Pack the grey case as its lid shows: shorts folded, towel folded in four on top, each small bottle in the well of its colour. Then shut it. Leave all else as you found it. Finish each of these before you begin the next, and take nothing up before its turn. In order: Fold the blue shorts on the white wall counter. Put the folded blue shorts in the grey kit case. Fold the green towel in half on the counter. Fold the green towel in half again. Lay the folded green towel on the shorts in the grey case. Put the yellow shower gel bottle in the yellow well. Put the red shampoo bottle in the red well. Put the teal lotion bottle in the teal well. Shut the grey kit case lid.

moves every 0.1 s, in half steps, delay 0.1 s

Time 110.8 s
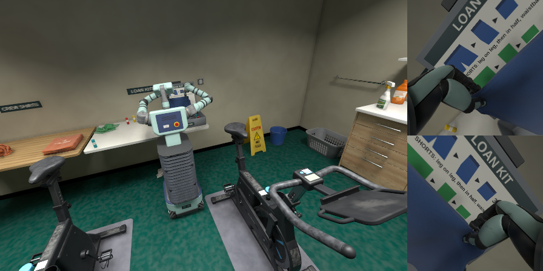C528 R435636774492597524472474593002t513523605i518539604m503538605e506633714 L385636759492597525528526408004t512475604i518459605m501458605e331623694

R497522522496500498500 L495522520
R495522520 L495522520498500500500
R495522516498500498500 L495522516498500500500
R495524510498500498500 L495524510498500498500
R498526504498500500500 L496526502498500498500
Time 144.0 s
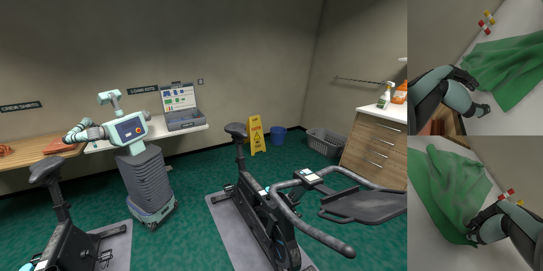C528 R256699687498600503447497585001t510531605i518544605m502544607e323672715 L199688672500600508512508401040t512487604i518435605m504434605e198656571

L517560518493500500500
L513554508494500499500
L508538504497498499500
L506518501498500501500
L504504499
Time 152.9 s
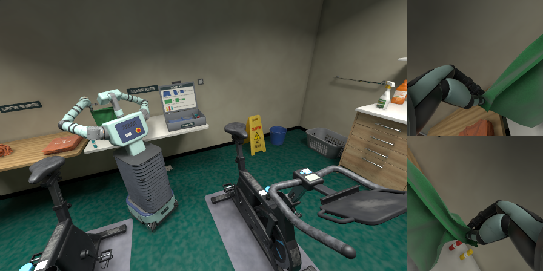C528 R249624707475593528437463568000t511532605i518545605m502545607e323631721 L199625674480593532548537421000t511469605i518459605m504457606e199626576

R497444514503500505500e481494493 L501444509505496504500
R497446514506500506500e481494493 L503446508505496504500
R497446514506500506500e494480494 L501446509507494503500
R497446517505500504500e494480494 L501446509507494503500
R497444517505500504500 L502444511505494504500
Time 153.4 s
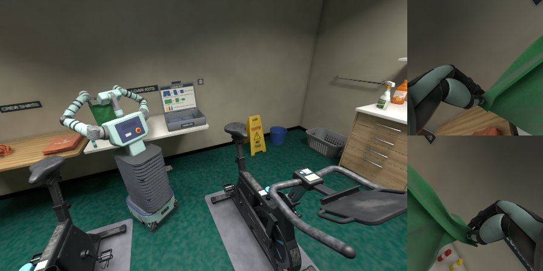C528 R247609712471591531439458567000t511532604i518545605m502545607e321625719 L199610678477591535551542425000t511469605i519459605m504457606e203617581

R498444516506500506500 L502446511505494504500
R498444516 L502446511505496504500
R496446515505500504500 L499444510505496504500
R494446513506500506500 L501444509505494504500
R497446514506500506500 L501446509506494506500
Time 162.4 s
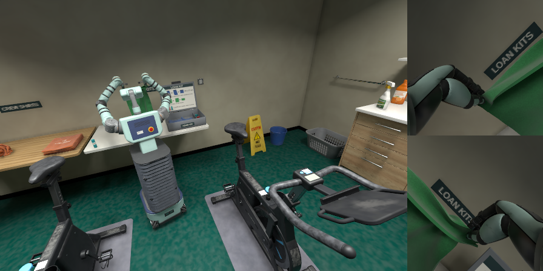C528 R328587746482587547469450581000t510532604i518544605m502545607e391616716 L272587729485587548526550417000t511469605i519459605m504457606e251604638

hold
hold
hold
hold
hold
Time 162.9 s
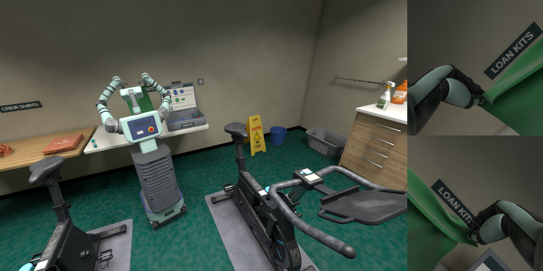C528 R328587746482587547469450581000t510532604i518544605m502545607e391616716 L272587729485587548526550417000t511469605i519459605m504457606e251604638

hold
hold
hold
hold
hold
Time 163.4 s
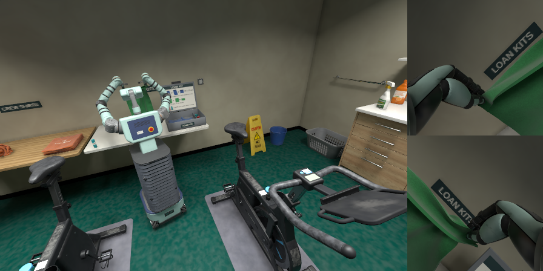C528 R328587746482587547469450581000t510532604i518544605m502545607e391616716 L272587729485587548526550417000t511469605i519459605m504457606e251604638

hold
hold
hold
hold
hold
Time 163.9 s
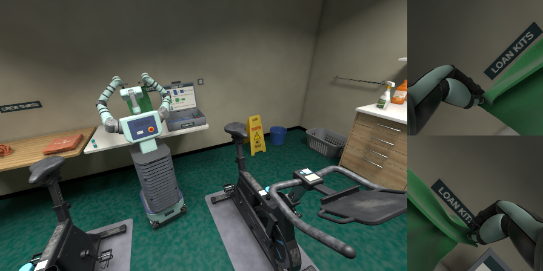C528 R328587746482587547469450581000t510532604i518544605m502545607e391616716 L272587729485587548526550417000t511469605i519459605m504457606e251604638

hold
hold
hold
hold
hold
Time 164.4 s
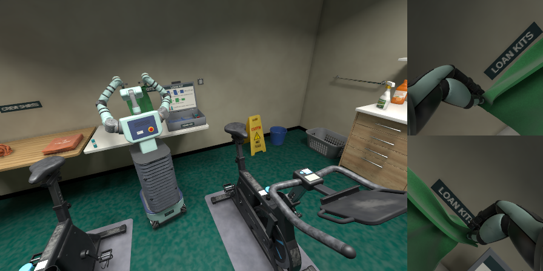C528 R328587746482587547469450581000t510532604i518544605m502545607e391616716 L272587729485587548526550417000t511469605i519459605m504457606e251604638

hold
hold
hold
hold
hold
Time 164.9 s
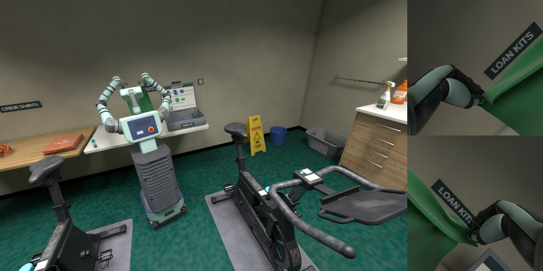C528 R328587746482587547469450581000t510532604i518544605m502545607e391616716 L272587729485587548526550417000t511469605i519459605m504457606e251604638

hold
hold
hold
hold
hold
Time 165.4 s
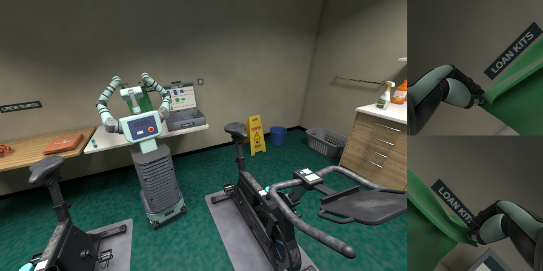C528 R328587746482587547469450581000t510532604i518544605m502545607e391616716 L272587729485587548526550417000t511469605i519459605m504457606e251604638

hold
hold
hold
hold
hold
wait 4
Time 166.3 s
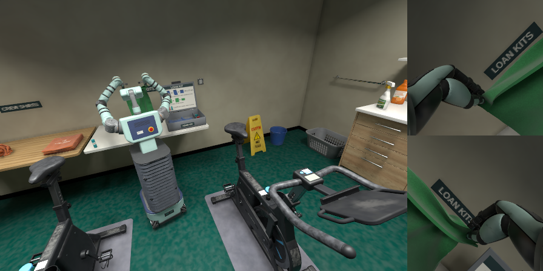C528 R328587746482587547469450581000t510532604i518544605m502545607e391616716 L272587729485587548526550417000t511469605i519459605m504457606e251604638

R499498504504500501500 L497498503504500501500
R494500515506500502500 L492502514506500502500
R489504528509500504500 L489504528507500503500
R487506538511500504500 L484506539512500503500
R486506542511502504500 L483506543514500503500
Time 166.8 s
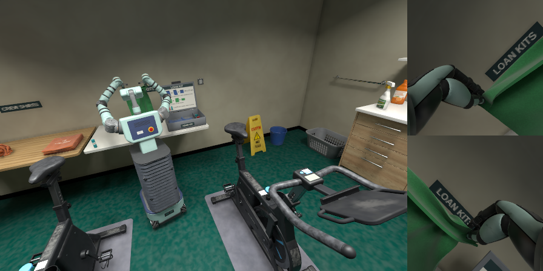C528 R327587750480584550469446579000t510532604i518545605m502545607e390619716 L270587733484585551525553419000t511469605i519458605m504457606e252605639

R484504541513502505500 L484506541513500505500
R488506536513500505500 L485506533513502505500
R492506527513500505500 L487506527514502503500
R494508515511500504500 L491510516511500504500
R497512503509500504500 L496512505509500504500
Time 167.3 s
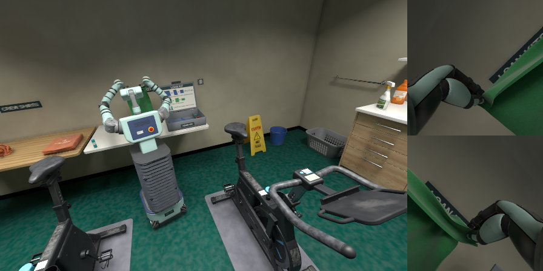C528 R323590762478578559472437573000t510532604i518545605m502545607e389625718 L266590745482578560523563426000t511469605i519458605m504457606e254610643

R502520490502500501500 L502520490504500501500
R507526477496500499500 L505526476496500499500
R510526470494500498500 L506526468493500497500
R509524467493498497500 L510524465493500497500
R509520467491498494500 L510524465491500496500
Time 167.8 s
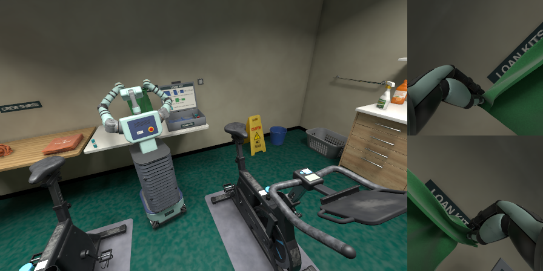C528 R324596759477577560473436572000t510532604i518545605m502545607e392630719 L267596742481577561522564426000t511469605i519458605m504457606e249614641

R511518466490498494500 L510522465491500496500
R511518466491498496500 L510520465491500496500
R510518465491498496500 L510518465490500498500e485502488
R510518465491498496500 L510518465490500498500e487498489
R511518468491498496500 L508520464489500496500
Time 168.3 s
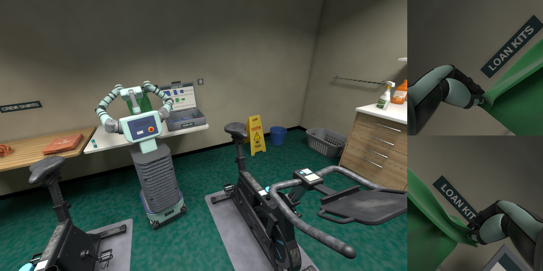C528 R326603751479582553469443576000t510532604i518545605m502545607e396631719 L270603733483582555524557421000t511469605i519458605m504457606e244616638

R510520470489496496500 L509522467489502496500
R507522471489496496500 L508522469490502498500
R509524471491498496500 L507524471490502498500
R508522473491498494500 L507524473491502496500
R505512483 L506512481493502497500
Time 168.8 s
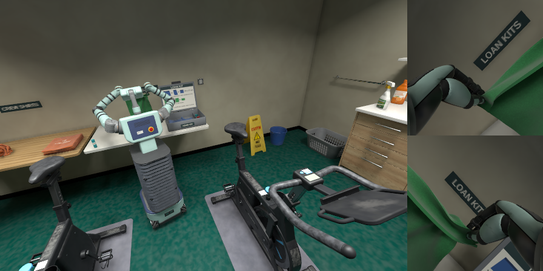C528 R329610743480587545465451580000t510532604i518545605m502545607e401631718 L272610725486587547525549417000t511469605i519459605m504457606e240617635

hold
R501496496 L500498496
hold
hold
hold
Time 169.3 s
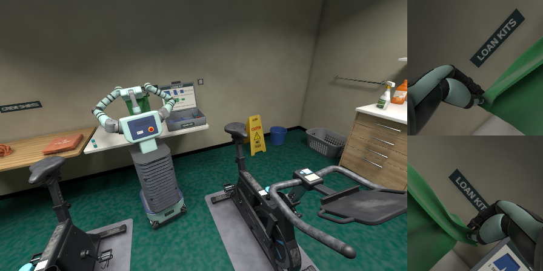C528 R330612741482589543464453581000t510532604i518545605m502545607e402631718 L273612723488589544525546415000t511469605i519459605m504457606e239618634

R504508484496498499500 L504508484496500500500
R508522475493498497500 L506522474492502499500
R509526471491498496500 L507526473491502496500
R507526471489498496500e509506499 L507526473491502496500
R507526473489498496500 L507528473490502498500
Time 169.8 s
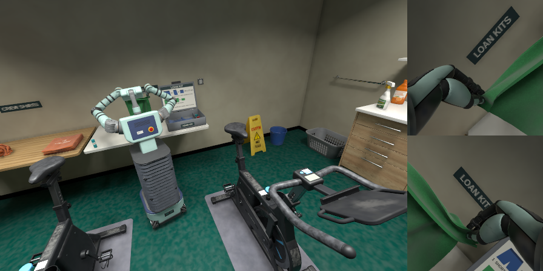C528 R331617737483591539462458582000t510532604i518545605m502545607e405630717 L274617719489591540524542413000t511469605i519459605m504457606e237619632

R506528474491496494500 L507528473490502498500
R508528475491496494500 L507528473488502497500
R508526473491498496500 L507530473488502497500
R508526473491498496500 L507528473491502496500
R508526473489498496500 L506528474491502496500
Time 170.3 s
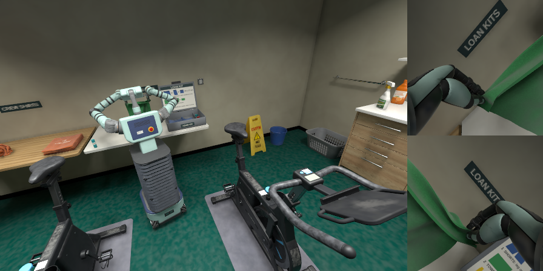C528 R333625730485594530459466585000t510532604i518544605m502545607e409630716 L276625712491594532523533409000t511469605i519459605m504457606e234620629

R507526473490496494500 L508528475488502497500
R508526473491496494500 L508526473488502497500
R508526475491496494500 L507528473490502498500
R507526473490496494500e504510501 L507528473490502498500
R508528473490496494500 L506528474488502497500
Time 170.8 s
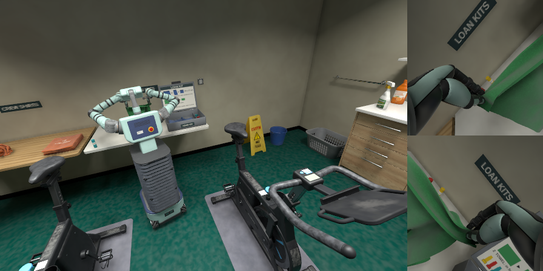C528 R335634723489597522455476586000t511532604i518544605m502545607e413630715 L278634706494597523523524406000t511469605i519459605m504457606e232621627

R508528475491496494500 L506528474488502497500
R508526475491496496500 L508526475490502498500
R508526475491496494500 L508526475490502498500
R508526475491496494500 L507528473490502498500m501513493
R506528474490496494500 L507528473491502496500
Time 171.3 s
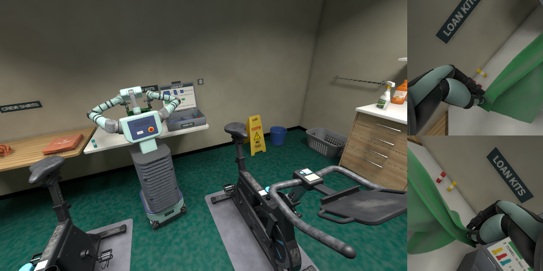C528 R337643716493599513451485586000t511532605i518544605m502545607e416632714 L280643699497599514521514403000t511469605i519459605m504457605e230623625

R506528474490496494500 L506528474489502496500
R508526475491496494500e504516501 L506528474488502497500
R508526473491496494500e499516502 L508528475490502498500
R508526475491498494500 L508528475490502498500
R506520481493498497500 L506522481492502499500
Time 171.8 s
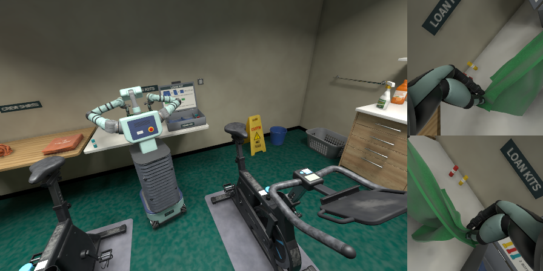C528 R339651709498600504447495585000t511532605i518544605m502545607e417634714 L282651692499600505520505402000t511469605i518459605m502458605e228625623

R504514484494498498500 L504514484494500500500
L502506490
hold
hold
hold
hold
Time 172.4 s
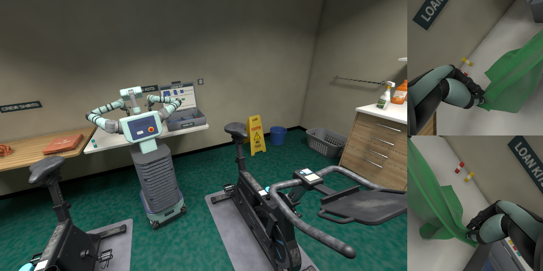C528 R340655706500600500446499584000t511532605i518544605m502544607e418635714 L283655689500600500520500402000t511469605i518459605m502458605e228626623

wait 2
R500488504502500501500 L499488504502500501500
R497476512506502502500 L495476513506500500500
R496464520509504504500 L492464520510500502500
R493456527510504506500 L492456527512498503500
R493452529510504506500e488498504 L491452529512498503500
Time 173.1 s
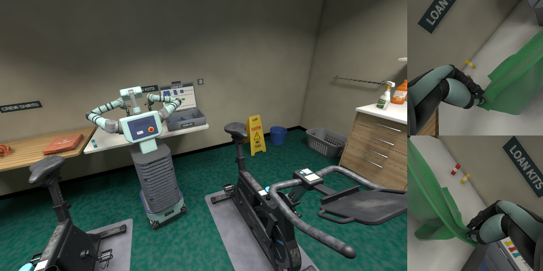C528 R339651709498600504447495585000t511532605i518544605m502544607e418633714 L282651692499600504520504402000t511469605i518459605m502458605e228624623

R495452530510506506500 L491452529514498503500
R494452532512506507500 L490452530514498503500
R492452531513504505500 L491450529514498503500
R493450529513504505500 L491452529514498503500
R494452530514506508500 L491452529514498503500
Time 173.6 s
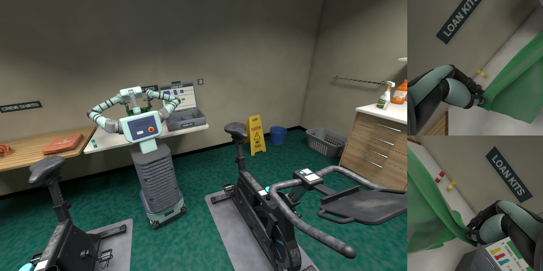C528 R337639719493599514452484586000t511532605i518544605m502545607e415630715 L280639702497599515521516404000t511469605i518459605m502458606e231621626

R495452530512506507500e480506507 L490450530516498504500
R492452531512506507500e476504507 L490452530516498504500e511502515
R492452531512506507500e478502506 L489452528514498503500e512504518
R493452529512504507500 L489452528514498503500e513500516
R495450530515504506500 L490452530514498503500
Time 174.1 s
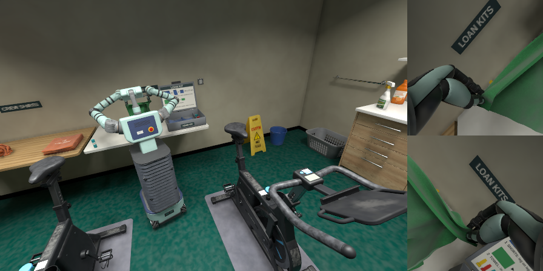C528 R335626729488596525458472586000t511532604i518544605m502545607e411629716 L277626711494596527523528407000t511469605i518459605m502458606e234619630

R495450530515506506500 L491452529516498504500
R495450530513506505500 L489450528515498506500
R493448527513504505500 L489448528513498505500
R493448527515504506500 L492448527514498503500
R493448527515504506500e467506506 L490448526516498504500
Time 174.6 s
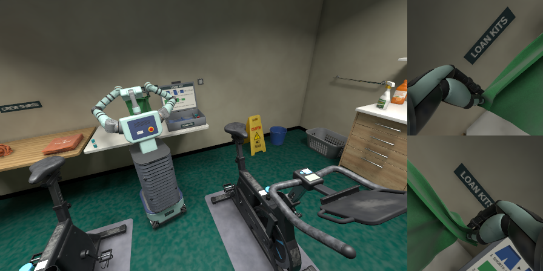C528 R332613738485592536463461584000t510532604i518544605m502545607e405627717 L275613720490592538523540411000t511469605i519459605m502458606e239616634

R495450528513506505500e461506506 L490448526516498504500
R495450528515506506500e464506505 L489450528514496503500
R493450529515504506500e469500503 L489452528513496505500
R495452530513504505500e471498502 L489452528515498506500
R495454530515506506500 L488454530516498504500
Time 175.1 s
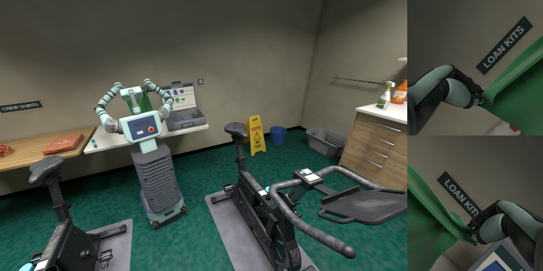C528 R330600747482586547469449580000t510532604i518545605m502545607e397627718 L272600729486586548524550417000t511469605i519459605m502458606e245613637

R494456532516506504500 L487456532516496504500
R494460536516506504500 L489460534516498504500
R493464538517504507500 L488462536517498507500
R494468543519504507500 L486466540517498507500
R494470543519504506500 L487472542517500505500
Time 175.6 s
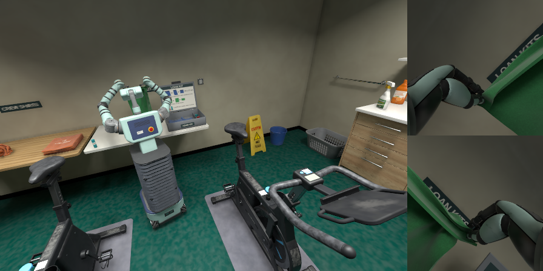C528 R328589758480579558475438575000t510533604i518545605m502545607e391625718 L269589740482579559523562425000t511469605i519459605m502457606e252610641

R495476535516504504500 L490478535516500504500
R497482525511504504500 L491482522513500505500
R500488511507502503500 L494488509
hold
R503494497 L496496494502498501500
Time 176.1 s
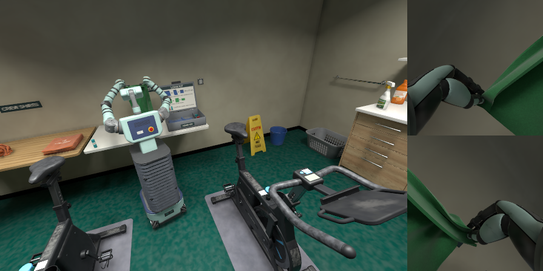C528 R326584767479571567479430568000t510533604i518545605m502545607e389625718 L268584750480571567520570432000t511469605i519459605m502457606e258609645

hold
hold
hold
hold
E500494
